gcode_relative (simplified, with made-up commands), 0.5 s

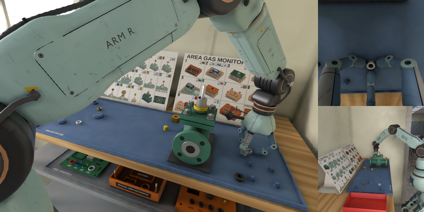R 464 -375 873, 0 0 -100, 87 -50 0, 29, tips 0 -23 132, 19 11 133, -20 11 133. Base. Camera -106 -242 1238, 86 30 -41, 36 -93 6

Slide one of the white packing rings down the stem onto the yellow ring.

G91 G1 X0.0 Y0.0 Z0.0 A0.0 B0.0 C0.0 S11.0
M100 (thumb) 0.0 7.8 -0.3
M100 (index) -8.2 -4.0 -0.2
M100 (middle) 9.7 -4.7 -0.2
